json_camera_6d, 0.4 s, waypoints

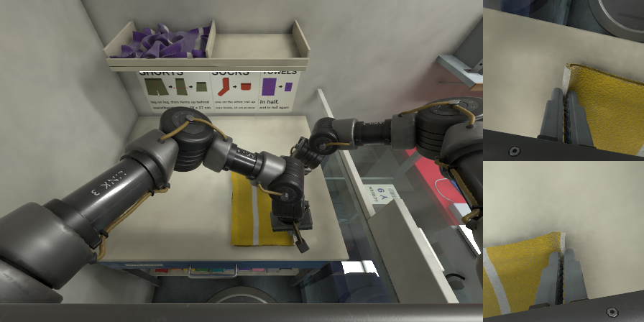R 166 48 795, -16 33 93, 98 13 13, 4. L 165 228 653, 24 61 76, -97 13 20, 4. Base. Head 0 52. Camera 831, 0 -62 -78
{"right": {"position": [0.166, 0.048, 0.795], "rotation": [0.075, -0.934, 0.349, 0.984, 0.126, 0.127], "gripper": 0.004}, "left": {"position": [0.165, 0.228, 0.653], "rotation": [-0.020, 0.783, -0.621, -0.970, 0.135, 0.201], "gripper": 0.004}, "base": [0.000, 0.000, 0.000], "head": [-0.001, 0.900]}

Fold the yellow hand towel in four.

{"right": {"position": [0.178, 0.052, 0.800], "rotation": [0.075, -0.935, 0.347, 0.984, 0.127, 0.128], "gripper": 0.000}, "left": {"position": [0.177, 0.233, 0.658], "rotation": [-0.020, 0.784, -0.621, -0.968, 0.141, 0.210], "gripper": 0.000}, "base": [0.000, 0.000, 0.000], "head": [0.000, 0.899]}
